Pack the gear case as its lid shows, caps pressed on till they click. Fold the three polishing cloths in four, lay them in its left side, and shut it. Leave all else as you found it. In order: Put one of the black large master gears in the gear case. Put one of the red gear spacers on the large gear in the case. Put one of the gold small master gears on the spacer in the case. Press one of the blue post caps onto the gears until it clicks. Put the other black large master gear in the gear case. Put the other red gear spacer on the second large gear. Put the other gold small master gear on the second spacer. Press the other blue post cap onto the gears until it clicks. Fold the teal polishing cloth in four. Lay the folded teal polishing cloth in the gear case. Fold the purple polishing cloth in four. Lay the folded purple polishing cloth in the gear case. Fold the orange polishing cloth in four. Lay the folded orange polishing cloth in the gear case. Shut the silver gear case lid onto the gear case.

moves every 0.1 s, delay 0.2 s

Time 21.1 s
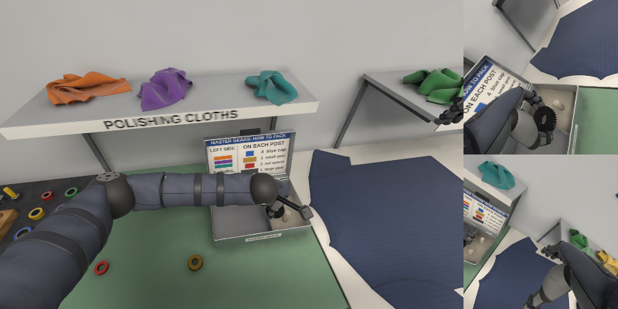C543 R613555326500600500499500600096t515488623i521606624m504606625r487607622l472604602e643550242 L539637341499600500443499418050t515486625i524422625m506421626r490457556l478459551e443582312 E500543

hold
hold
L506500501
L512500502
L515501503500501500500
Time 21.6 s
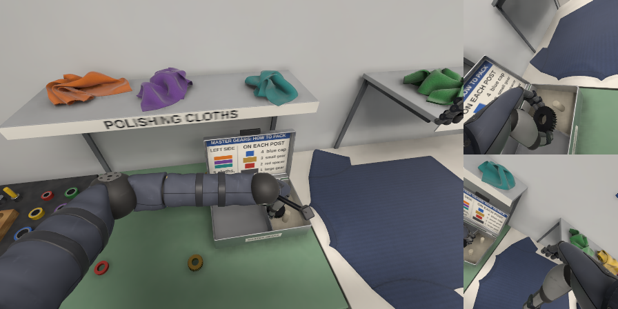C543 R613555326500600500499500600096t515488623i521606624m504606625r487607622l472604602e643550242 L539637341500600500443500418050t515487625i524422625m506421626r490457556l478459551e444582312 E500543

L515503503
L514504503
L513505502
L510506502
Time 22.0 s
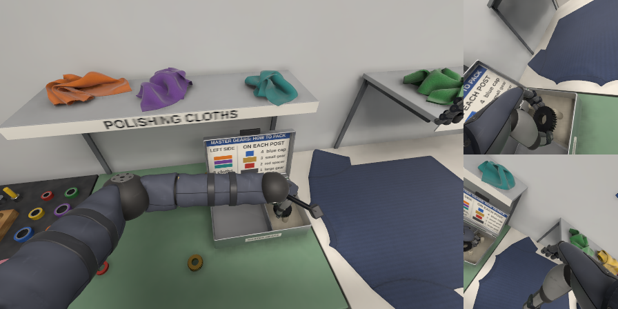C543 R613555326500600500499500600096t515488623i521606624m504606625r487607622l472604602e643550242 L546638342499600500442499419050t515487625i524422625m506421626r490457556l478459551e450583311 E500543

L508506501e509500499
L506505501e506499500
L505503500
hold
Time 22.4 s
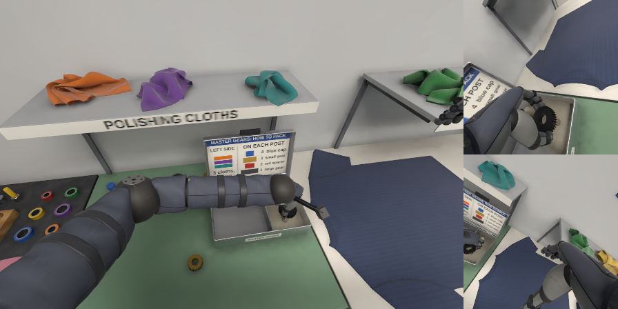C543 R613555326500600500499500600096t515488623i521606624m504606625r487607622l472604602e643550242 L550641343499600500442499419050t515487625i524422625m506421626r490457556l478459551e455584311 E500543

hold
hold
L499502500
L500504500
L500504500500500499500
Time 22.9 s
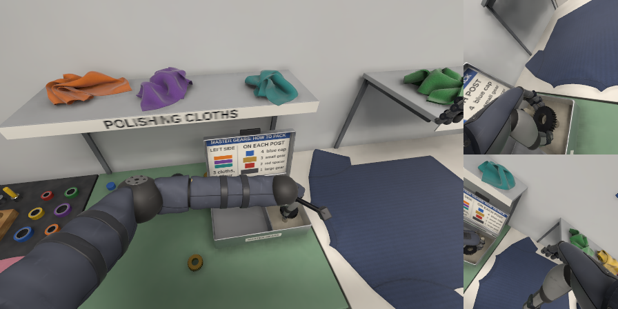C543 R613554326500600500499500600096t515488623i521606624m504606625r487607622l472604602e643549241 L551642343500600500442500419050t515487625i524422625m506421626r490457556l478459551e457584311 E500543

L500504499
L499504499
L499504500
L499505500
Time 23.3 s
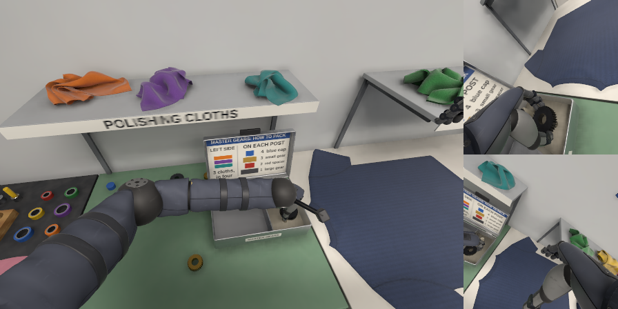C543 R613555326500600500499500600096t515488623i521606624m504606625r487607622l472604602e643549241 L551644343500600500442500419050t515487625i524422625m506421626r490457556l478459551e457585310 E500543

L499506500
hold
hold
L499504499
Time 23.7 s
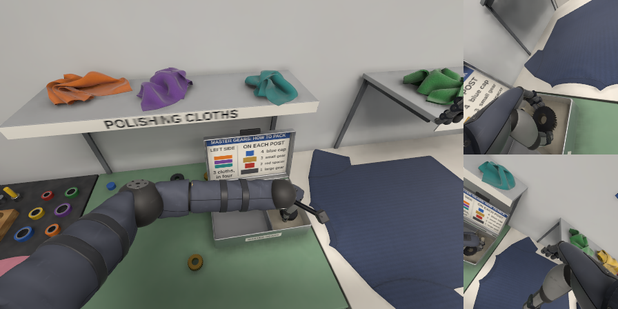C543 R613554326500600500499500600096t515488623i521606624m504606625r487607622l472604602e643549242 L551645343501600500442501419050t515487625i524423625m506422625r490457556l478459551e457586310 E500543

hold
hold
L500502498
L500506498
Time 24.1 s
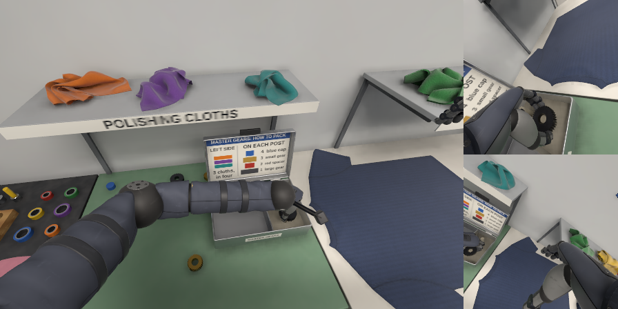C543 R613555326500600500499500600096t515488623i521606624m504606625r487607622l472604602e643549241 L551646343500600500442500419050t515486625i524422625m506421626r490457556l478459551e457586309 E500543

L500508498
L500508498e501509495
L500508498e501512493
L500509498e501511494
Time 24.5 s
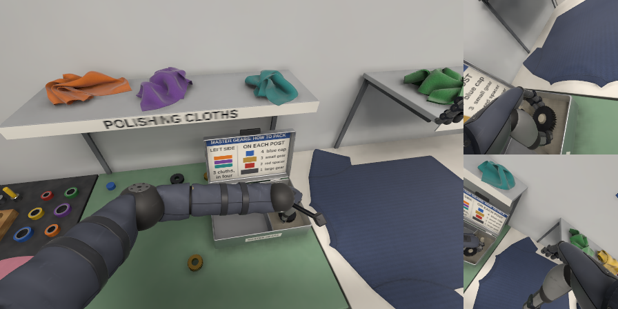C543 R613555326500600500499500600096t515488623i521606624m504606625r487607622l472604602e643549241 L551649343500600500442500419050t515486625i524422625m506421626r490457556l478459551e457587309 E500543

L500509498
L500508498
L500506498
L500505498
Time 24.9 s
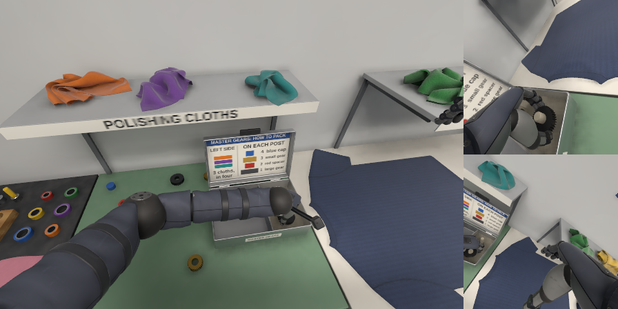C543 R613555326500600500499500600096t515488623i521606624m504606625r487607622l472604602e643549242 L551653343500600500442500418050t515486625i524422625m506421626r490457556l478459551e458592306 E500543

L500503498
hold
hold
L500500498t502484498i499508500m500509498
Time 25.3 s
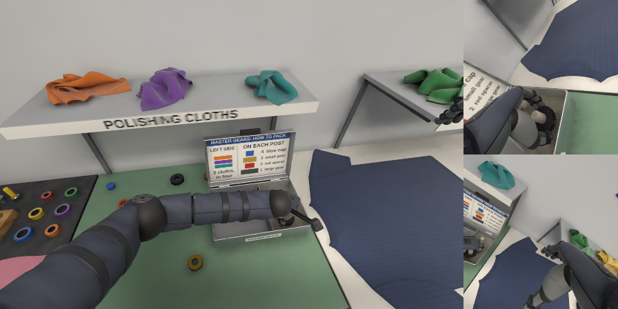C543 R613555326500600500499500600096t515488623i521606624m504606625r487607622l472604602e643549241 L551655343500600500442500419050t515486625i524422625m506421626r490457556l478459551e458593306 E500543

Lt500495500i500503500m500503500
Lt500501500i500499500m500499500
Lt500502500i500498500m500498500
Lt500503500i500497500m500497500
Lt500505500i500496500m500497500
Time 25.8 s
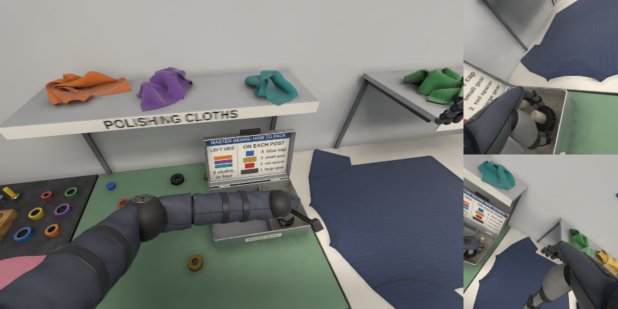C543 R613555326500600500499500600096t515488623i521606624m504606625r487607622l472604602e643549242 L551655343500600500442500419052t514487625i524421626m506419626r490457556l478459551e458593306 E500543

Lt500506500i500495500m500495500r500502504l500500503
Lt501504500m500497499l500501503
Lr500502507l501502506
Lr500500504l500501504
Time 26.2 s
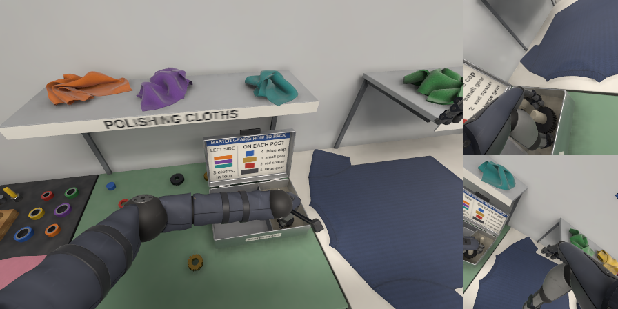C543 R613555326500600500499500600096t515488623i521606624m504606625r487607622l472604602e643549242 L551655343500600500442500419061t514491625i524416626m506415626r490457556l478459551e458593306 E500543

L500500500r500500502
Lr500500502l500500502
hold
Lt500499500r500500502
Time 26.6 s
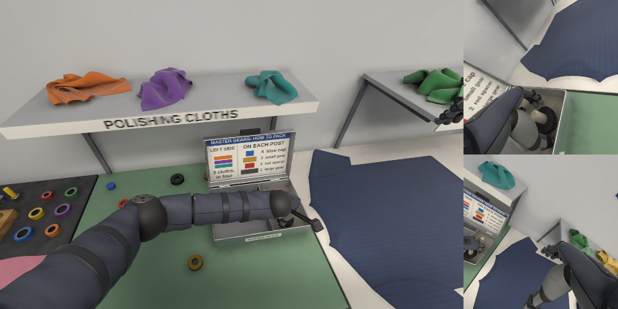C543 R613555326500600500499500600096t515488623i521606624m504606625r487607622l472604602e643549242 L551655343500600500442500419064t515493625i524414626m506414625r490459563l478460557e458593306 E500543

Lr500500502l501500501
L500499500
L500492500r500501501
L499483500
L499477500
L499474500
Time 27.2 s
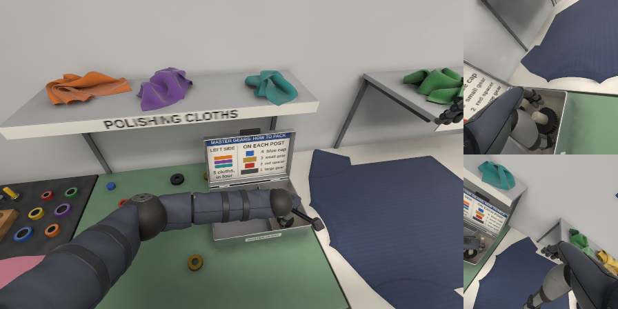C543 R613555326500600500499500600096t515488623i521606624m504606625r487607622l472604602e643549242 L551654343500600500442500419064t515493625i524414626m506414625r490459566l479460559e458593306 E500543

L497473500500499500500
L490476499
L474479498500498500500e473491506
L458484495500497500500e459492505
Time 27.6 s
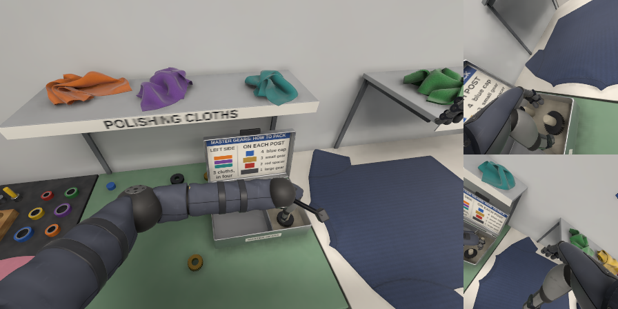C543 R613555326500600500499500600096t515488623i521606624m504606625r487607622l472604602e643549242 L550642343501600500443500418064t515493625i524414626m506414625r490460566l479460559e456589308 E500543

L452491494500496500500
L454497494499495500500
L456500494499495500500
L456501494500495501500
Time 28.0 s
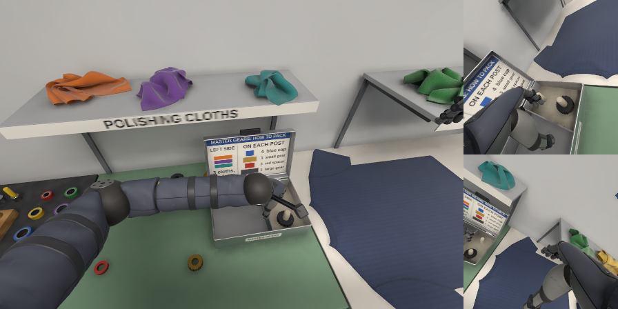C543 R613554326500600500499500600096t515488623i521606624m504606625r487607622l472604602e643549241 L535636341501600501446501416064t515493625i524414626m506414625r490460566l479460559e440586310 E500543

L455501494500495501500e459497489
L455501494499495500500e460494488
L454500494499495500500
L454500493499495500500
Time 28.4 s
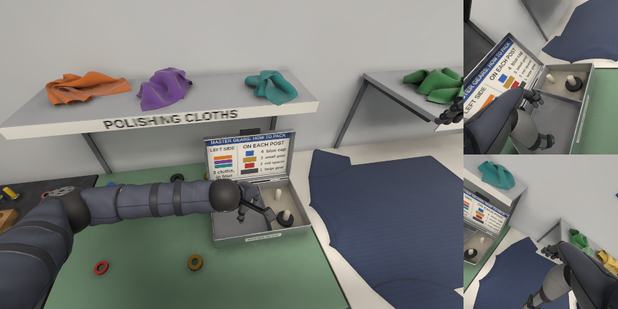C543 R613555326500600500499500600096t515488623i521606624m504606625r487607622l472604602e643549242 L513636338501600501454501411064t515493625i524414626m506414625r490460566l479460559e422587305 E500543

L455500493500495500500
L455501493500495501500
L455501493499495501500e464489477
L455500493499494500500e465487475
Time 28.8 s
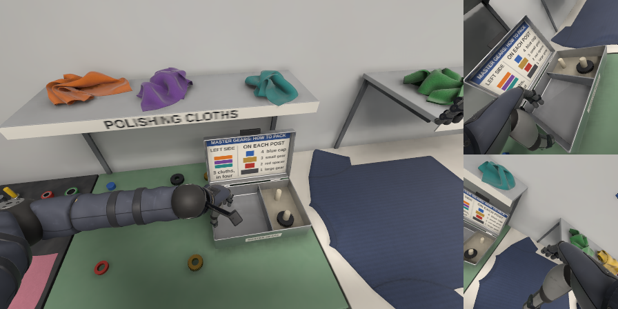C543 R613555326500600500499500600096t515488623i521606624m504606625r487607622l472604602e643550242 L493636335501600501461501408064t515493625i524414626m506414625r490460566l479460559e405585297 E500543

Re500498498 L455500493500494500500e466488472
L456501493500495500500e468488470
L456502492500495500500e471486469
L456504490500495500500
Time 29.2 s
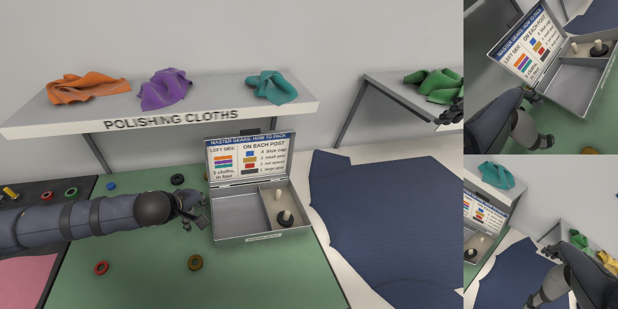C543 R613555326500600500499500600096t515488623i521606624m504606625r487607622l472604602e643550242 L473636332501600500469501405064t515493625i524414626m506414625r490460566l479460559e389580285 E500543

L456506489499495500500
L457507488499495500500
L457509487500494500500
L457511486500494500500
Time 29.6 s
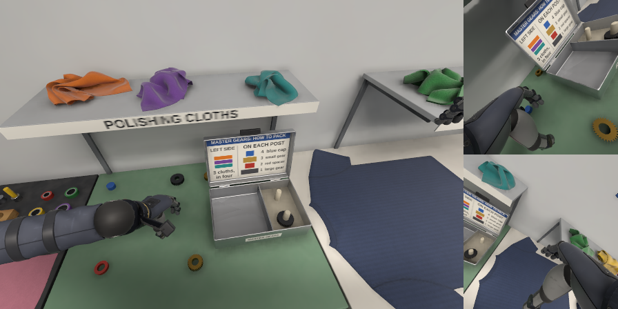C543 R613555326500600500499500600096t515488623i521606624m504606625r487607622l472604602e643549242 L454638327501600500476500403064t515493625i524414626m506414625r490460566l479460559e377574270 E500543

L458512485500495500500
L459512485500495501500
L461512485500495501500
L464512486500495500500
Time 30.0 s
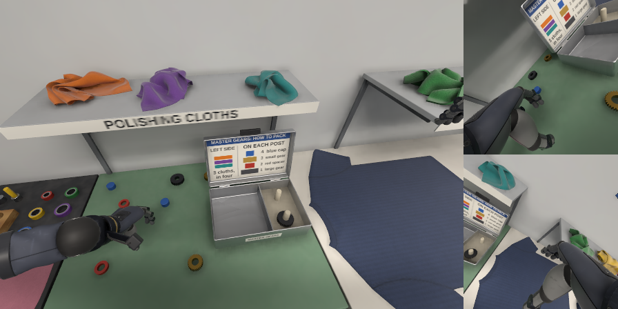C543 R613555326500600500499500600096t515488623i521606624m504606625r487607622l472604602e643549242 L437643322501600500483501401064t515493625i524414626m506414625r490460566l479460559e370567254 E500543

L467512487499495500500
L470511487499496500500
L474511488500496500500
L477511488500496500500
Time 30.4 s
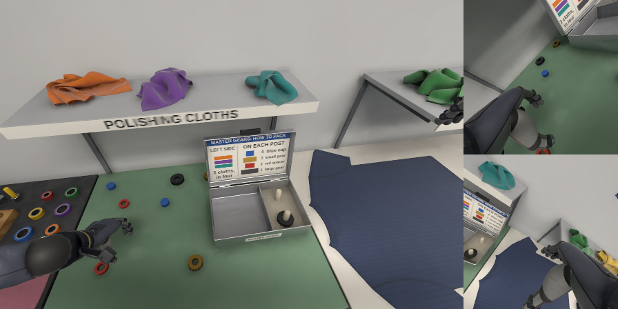C543 R613555326500600500499500600096t515488623i521606624m504606625r487607622l472604602e643549242 L420648315500600500491500400064t515493625i524414626m506414625r490460566l479460559e367560243 E500543

L481510488500497500500
L483510489500498500500
L486509490500498500500
L489508491500498500500
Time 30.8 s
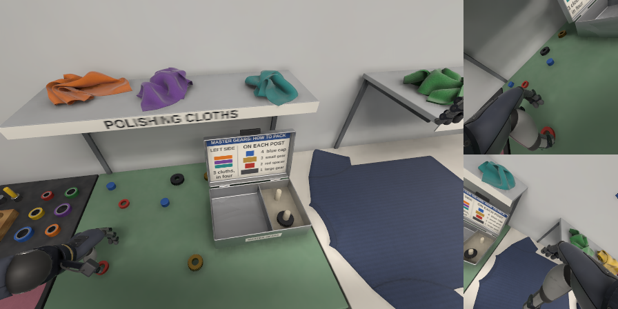C543 R613555326500600500499500600096t515488623i521606624m504606625r487607622l472604602e643549242 L410653309501600500496500400064t515493625i524414626m506414625r490460566l479460559e366555238 E500543

L490507493500498500500
L493505494
L496502497500499500500
hold
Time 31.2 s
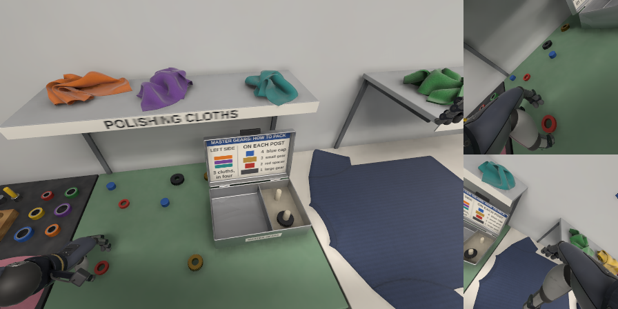C543 R613555326500600500499500600096t515488623i521606624m504606625r487607622l472604602e643549242 L405656305501600500499500400064t515493625i524414626m506414625r490460566l479460559e366554236 E500543

hold
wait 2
L500505500t500497500i500503500m500504500
L500510500t500496500i500504500m500505500
L500511500i500504500m500505500
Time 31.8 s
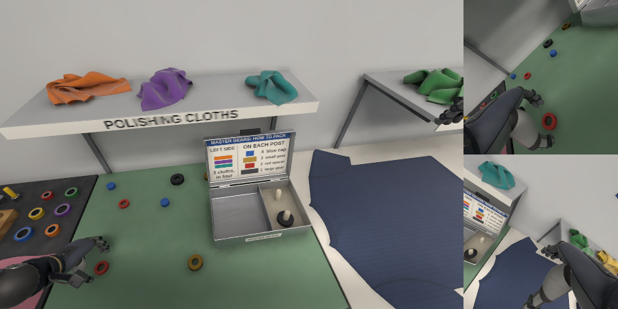C543 R613555326500600500499500600096t515488623i521606624m504606625r487607622l472604602e643549242 L404657305501600500500500400064t515493625i524414626m506414625r490460566l479460559e366553236 E500543

L500511500500500501500t500496500i500503500m500503500
L500510500t500496500m500502500
L500507500t500498500m500501500
L500504500t500495499i500504499m500503499
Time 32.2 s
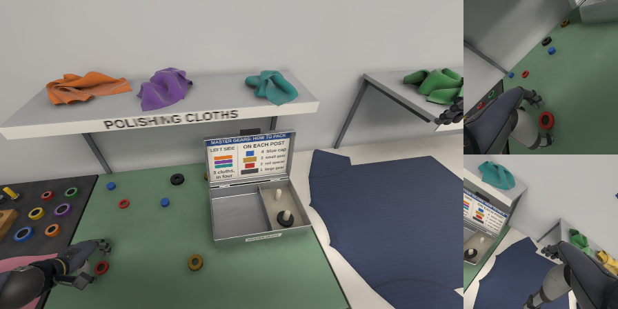C543 R613555326500600500499500600096t515488623i521606624m504606625r487607622l472604602e643549242 L405661305500600500500500400055t515489625i524419626m506419625r490460566l479460559e366556238 E500543

Lt499500500i500501500m500500499
Li500499500m500499500
L500500500t499502500
Lt500497500i500505500m500504501
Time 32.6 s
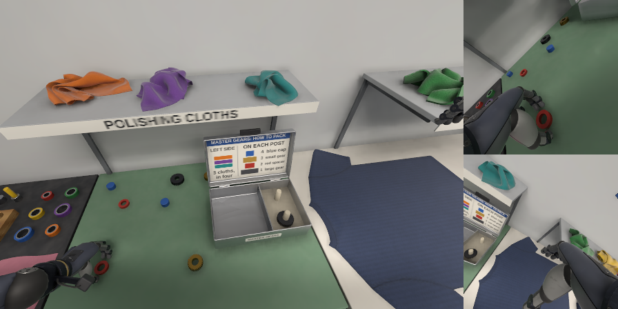C543 R613555326500600500499500600096t515488623i521606624m504606625r487607622l472604602e643549242 L404663305500600500500500400049t515485624i524421625m506421625r490460566l479460559e366558239 E500543

Lt500495500i500505500
Li500505500m500505500
Lt500496500i500505500m500505500
Lt500496500i500505500m500505500
Lt500496500i500505500m500505500
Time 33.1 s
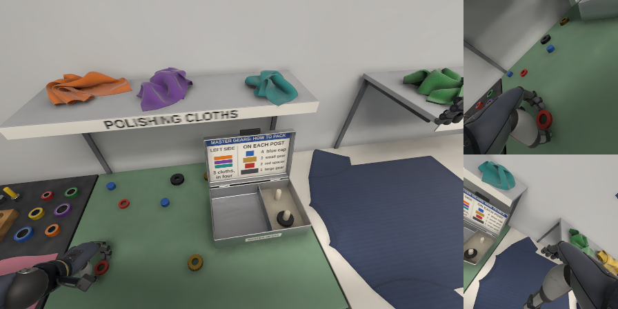C543 R613555326500600500499500600096t515488623i521606624m504606625r487607622l472604602e643549242 L404663305500600500500500400044t515482625i524424625m506423625r490460566l479460559e366558239 E500543

Lt500495500i500505500m500505500
Lt500495500i500505500m500505500
Lt500499500i500505500m500502500
Lt500496499i499502499
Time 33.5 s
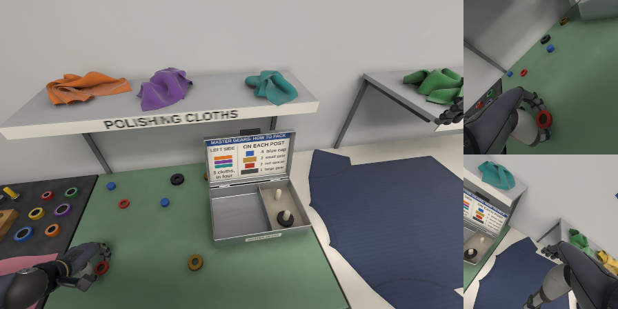C543 R613555326500600500499500600096t515488623i521606624m504606625r487607622l472604602e643549242 L404663305500600500500500400034t515479625i524431625m506430625r490460566l479460559e366558239 E500543

Lt501490498i499503499m500504499r500499498l500500499
Lt501484496i499505498m500506497r500500497l500500497
Lt501484496i499507498m500507497r500500497
Li499508498r500500497
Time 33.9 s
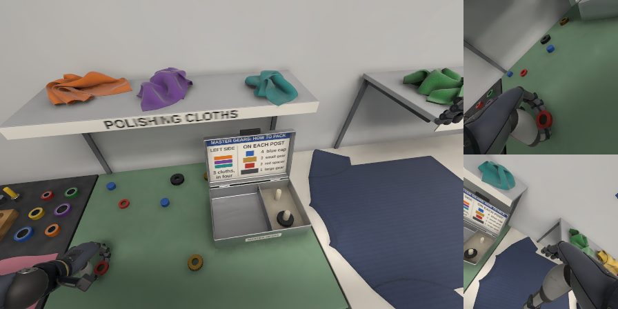C543 R613555326500600500499500600096t515488623i521606624m504606625r487607622l472604602e643549242 L404663305500600500500500400032t515479625i524433625m506431626r490460565l479460559e366558239 E500543

Lt501485497r500500497l501499498
Lr500500497l501499498
Lr500500497l501499498
L500499500r500499497l500500498
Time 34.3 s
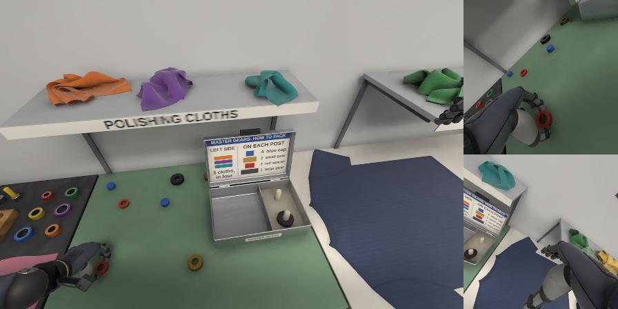C543 R613555326500600500499500600096t515488623i521606624m504606625r487607622l472604602e643549242 L404663305500600500500500400030t515477624i524433625m507431625r490460561l479460555e366558239 E500543

L500493500
L501485501r500499498l500500498
L503481502500501500500
L507480504499502500500
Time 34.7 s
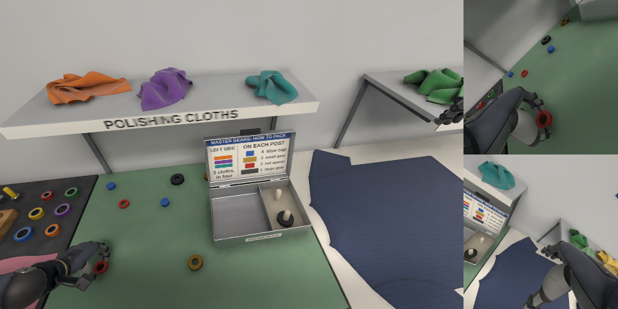C543 R613555326500600500499500600096t515488623i521606624m504606625r487607622l472604602e644549242 L405661305500600500500500400030t515477624i524433625m507431625r490459558l479459553e366557238 E500543

L515479511499504500500r499499499l500499499
L524479518500505500500
L533481523500505500500
L539483525500506500500
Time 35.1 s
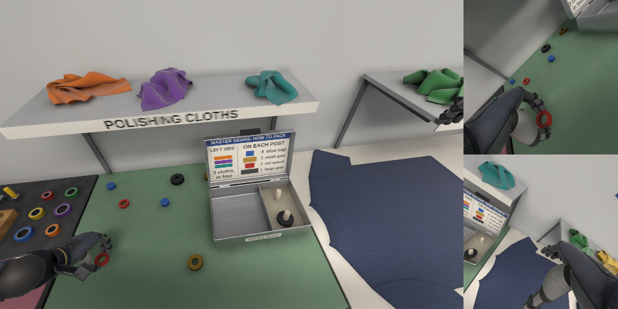C543 R613555326500600500499500600096t515488623i521606624m504606625r487607622l472604602e643549242 L409652309500600500496500400030t515477624i524433625m507431625r490458557l478459551e366554237 E500543

L541485521500507500500
L541486517500506500500e506516529
L542488514500506500500
L542488514501507500500
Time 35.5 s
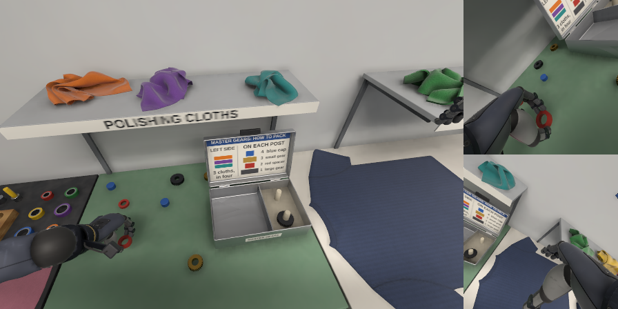C543 R613555326500600500499500600096t515488623i521606624m504606625r487607622l472604602e643549242 L424646318500600499487499401030t515477624i524433625m507431625r490458556l478458551e367561245 E500543

L543490513500507500500
L544490514500506500500
L545491513500506500500
L546492512501506499500
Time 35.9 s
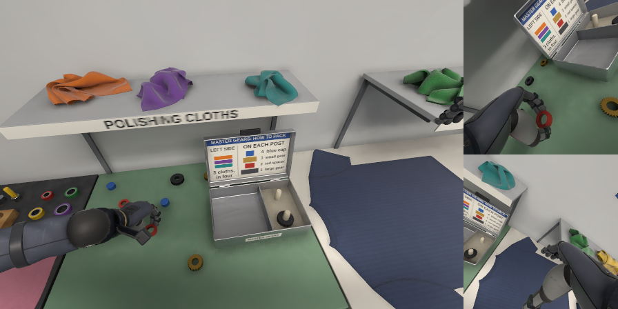C543 R613554326500600500499500600096t515488623i521606624m504606625r487607622l472604602e643549242 L443640324500600500478499403030t515477624i524433625m507431625r490458556l478458551e371568259 E500543

L546494511501506499500e525514537
L546495510500506500500
L546496509500507500500
L546498508500506500500
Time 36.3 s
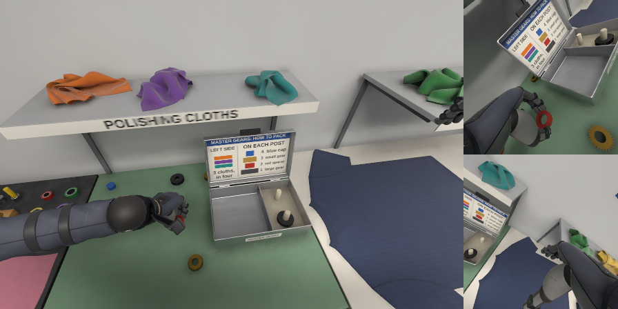C543 R613555326500600500499500600096t515488623i521606624m504606625r487607622l472604602e643549242 L465637330500600500468500405030t515477624i524433625m507431625r490458556l478458551e381576275 E500543

L546500507500505500500
L546500507500505500500e536510529
L546500506501505500500e538507527
L547500506501505500500
